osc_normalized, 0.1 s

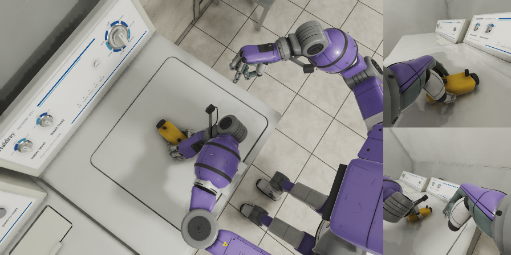R 522 -166 193, 15 60 -79, 82 37 44, 0, tips 21 44 80, 18 48 124, 6 44 74, -10 40 66. L 580 66 27, 55 2 -84, -13 -98 -11, 48, tips 15 -13 124, 21 -76 125, 4 -76 125, -13 -75 122. Camera 462 148 948, 11 -16 -98, -82 -58 0

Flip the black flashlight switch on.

[0.000, 0.000, 0.000, 0.000, 0.000, 0.000, 1.00, 0.000, 0.000, 0.000, 0.000, 0.000, 0.000, 0.000, 0.000, 0.000, 0.000, 0.000, 0.000, 0.000, 0.001, 0.006, 0.000, 0.000, 0.000, -0.02, 0.000, 0.000, 0.000, 0.000, 0.000, 0.000, 0.000, 0.000, 0.000, 0.000, 0.000, 0.000]
